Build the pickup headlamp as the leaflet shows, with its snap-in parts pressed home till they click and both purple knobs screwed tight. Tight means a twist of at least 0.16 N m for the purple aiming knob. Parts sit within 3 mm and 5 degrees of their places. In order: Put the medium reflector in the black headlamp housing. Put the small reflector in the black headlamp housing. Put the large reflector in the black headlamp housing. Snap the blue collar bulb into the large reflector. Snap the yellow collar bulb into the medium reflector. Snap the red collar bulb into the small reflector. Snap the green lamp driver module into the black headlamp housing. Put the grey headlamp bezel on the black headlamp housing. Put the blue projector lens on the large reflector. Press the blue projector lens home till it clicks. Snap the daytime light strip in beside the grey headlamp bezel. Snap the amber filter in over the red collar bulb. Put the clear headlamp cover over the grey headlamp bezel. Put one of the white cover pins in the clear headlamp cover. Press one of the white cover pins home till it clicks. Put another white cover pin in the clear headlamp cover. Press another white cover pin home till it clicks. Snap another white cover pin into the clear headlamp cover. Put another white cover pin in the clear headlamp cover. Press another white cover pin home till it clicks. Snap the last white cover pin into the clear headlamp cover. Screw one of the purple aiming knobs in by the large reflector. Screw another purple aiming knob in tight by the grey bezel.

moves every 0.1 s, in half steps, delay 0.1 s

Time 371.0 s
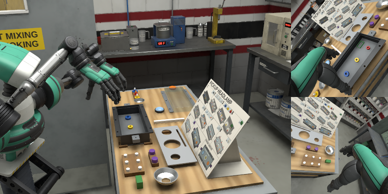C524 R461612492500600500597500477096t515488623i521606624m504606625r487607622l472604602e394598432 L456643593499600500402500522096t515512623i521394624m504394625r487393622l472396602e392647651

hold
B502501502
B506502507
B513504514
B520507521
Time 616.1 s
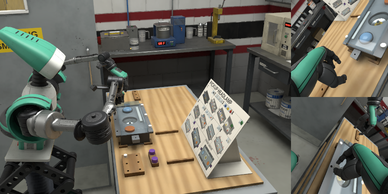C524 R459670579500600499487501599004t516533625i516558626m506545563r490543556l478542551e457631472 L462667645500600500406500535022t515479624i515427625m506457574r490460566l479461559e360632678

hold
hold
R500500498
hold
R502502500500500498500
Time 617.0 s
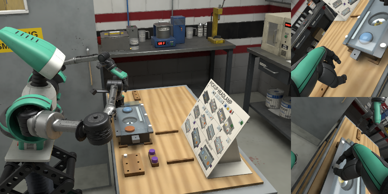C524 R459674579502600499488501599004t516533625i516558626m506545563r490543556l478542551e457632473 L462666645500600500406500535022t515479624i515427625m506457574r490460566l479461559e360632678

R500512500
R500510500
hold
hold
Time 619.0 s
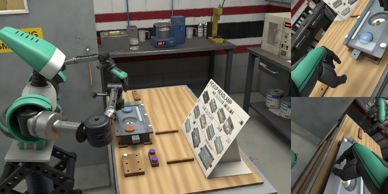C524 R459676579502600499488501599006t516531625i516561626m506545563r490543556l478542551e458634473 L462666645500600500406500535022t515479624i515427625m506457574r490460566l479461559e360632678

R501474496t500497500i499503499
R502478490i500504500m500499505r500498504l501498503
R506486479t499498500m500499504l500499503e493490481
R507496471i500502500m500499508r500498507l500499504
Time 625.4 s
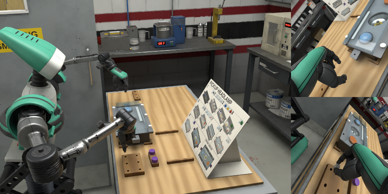C524 R474677515500600500488500599003t515533624i516559626m507544563r490541557l479541552e423637432 L462666645500600500406500535022t515479624i515427625m506457574r490460566l479461559e360632678

R474438581m500501499r500501499l500501499e548484528
R470450596e557484536
R467460602e560484543
R466478604r500502499e561488549
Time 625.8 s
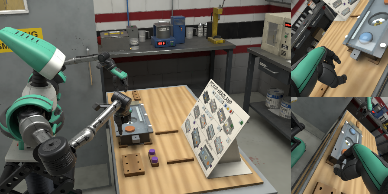C524 R469667533500600499488501599004t515533624i516559626m507545562r490542556l478542551e433635439 L462667645500600500406500535022t515479624i515427625m506457574r490460566l479461559e360633678

R467496598502500500500e558490554
R476524571
R487542540502500500500
R495536515
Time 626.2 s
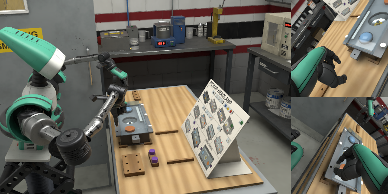C524 R464670548500600499488501599004t515533624i516559626m507545562r490543555l478542551e442634447 L462667645500600500406500535022t515479624i515427625m506457574r490460566l479461559e360632678

hold
hold
hold
hold
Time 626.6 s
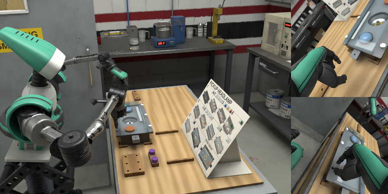C524 R464672549500600500488500599004t515533624i516559626m507545562r490543555l478542551e442635447 L462666645500600500406500535022t515479624i515427625m506457574r490460566l479461559e360632678

R502504500
R502508498498500502500
R500512498
R500512500
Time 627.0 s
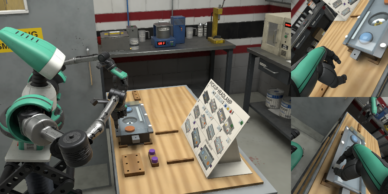C524 R464673549499600499488501599004t515533624i516559626m507545562r490543555l478542551e442636447 L462666645500600500406500535022t515479624i515427625m506457574r490460566l479461559e360632678

R500514500
R500512500
hold
hold
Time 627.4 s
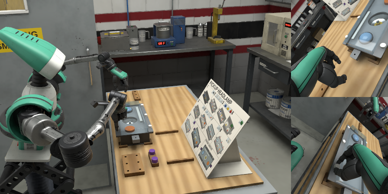C524 R464675549499600499487501599003t515534624i516559626m507545562r490543555l478542551e442636447 L462666645500600500406500535022t515479624i515427625m506457574r490460566l479461559e360632678

R500502500
hold
hold
R500508500t501513496i502486495m500500501r500500501
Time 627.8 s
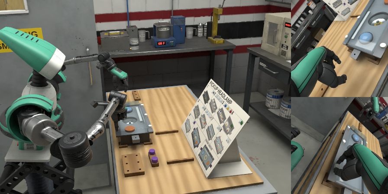C524 R464675549499600499488501599003t515534624i516559626m507545562r490543555l478542551e442636447 L462667645500600500406500535022t515479624i515427625m506457574r490460566l479461559e360632678

R500512500t502515495i503484494
R498516500t502516495
R500514498r499500500
R500516498
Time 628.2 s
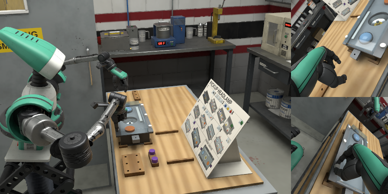C524 R464677549500600499487501599003t515534624i516558625m507545563r490543556l478542551e442637447 L462666645500600500406500535022t515479624i515427625m506457574r490460566l479461559e360632678

R500516498
R500516500
hold
hold
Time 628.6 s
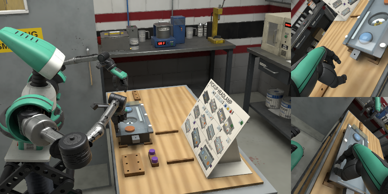C524 R464678549500600499488501599003t515534624i516558625m507545563r489543556l478542551e442638447 L462666645500600500406500535022t515479624i515427625m506457574r490460566l479461559e360632678

hold
R500504498t501508498i501492498
R500500498t501500500i500499500
R500498498t500499500i500501500
Rt500498500i500501500
R500492500t500498500i500502500
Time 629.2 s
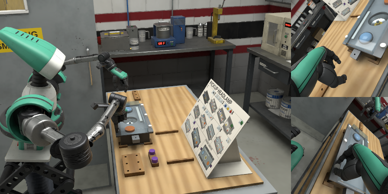C524 R464677549499600499487501599006t515532624i516560626m507545563r489543556l478542551e442637447 L462667645500600500406500535022t515479624i515427625m506457574r490460566l479461559e360632678

R502482498t500497500
R508462491t500497500i500503499
R517448481500504500500i500503499 L501500496
R537450462500516500500i499503500m500500502r500500503l500499501e481478481 L509498471
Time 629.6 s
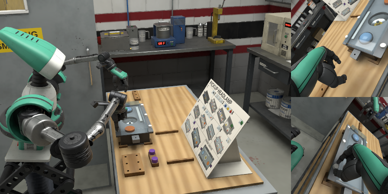C524 R465672548499600499488501599010t515529624i516562625m507545563r489543556l478542551e442636446 L462666645500600500406500535022t515479624i515427625m506457574r490460566l479461559e360632678

R554464446500530500500m500498507r500498506l501498505 L518498440
R561476437500538500500m500498507r501496505l500498504 L529498412500502502500
R559484437500540500500m500499504r500498505l501499506 L534498396
R557488441500540500500m500499504r500501503 L536496393e601532493
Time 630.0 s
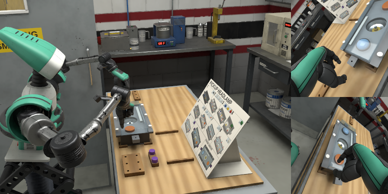C524 R475665537499600499509501600011t515529624i515565626m507543569r490540562l478540555e435633441 L466666632500600500407500536022t515479624i515427625m506457574r490460566l479461559e373638679

R554490444500538500500r500501503l501500504 L534496392e600526486
R552490446500538500500r500500502l500500502 L534496392e608522476
R551492448500540500500m499500502 L535498390e609522466
R551494448498540498500m499501502r500499501 L537498391e609516456
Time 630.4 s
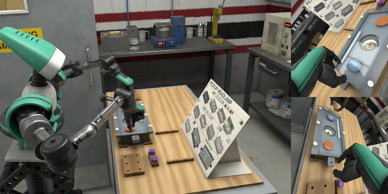C524 R486664526499600500535501594010t515529624i515565626m507542572r490541565l479539559e430633437 L473665610499600500407500536022t515479624i515427625m506457574r490460566l479461559e395643674

R551494450498538498500 L534496392500500498500
R547496449500538500500m500501501 L534500392
R549494449500540500500 L534498392
R549496449500540500500 L534498392
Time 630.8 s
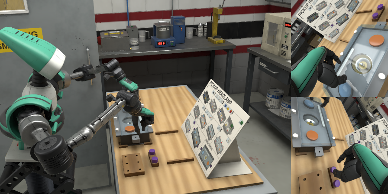C524 R496663515499600500559501580011t515529624i515565626m506543574r490540566l478539559e428633435 L480665588500600500407500536022t515479624i515427625m506457574r490460566l479461559e415645663

R549496449500538498500 L534500392
R549496447500538498500 L534500392e572490419
R549496447500538498500 L534502392e565486416
R552498446500540500500 L534502392e557486412
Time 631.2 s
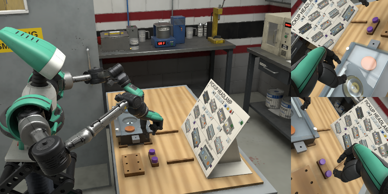C524 R505662506499600500577501564011t515529624i515565626m506543574r490540566l478539559e427633434 L486665569499600500407500536022t515479624i515427625m506457574r490460566l479461559e427644650

R554500446500540500500 L534506394e552490409
R556500445500538500500 L534508394
R556502443500538498500e509494506 L536512395
R559504439498538498500 L536514395
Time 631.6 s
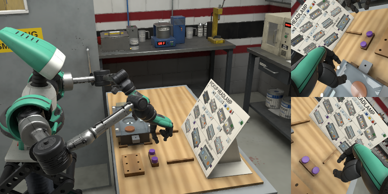C524 R517662493499600500593501538011t515529624i515565626m506543574r490540566l478539559e429632435 L494667544499600500407499536022t515479624i515427625m506457574r490460566l479461559e440641627

R561510437498538498500 L534520396
R554522444500526500500 L533534400e512494403
R542528456500512500500 L532546408e506482414
R522522475 L523554435e504476440
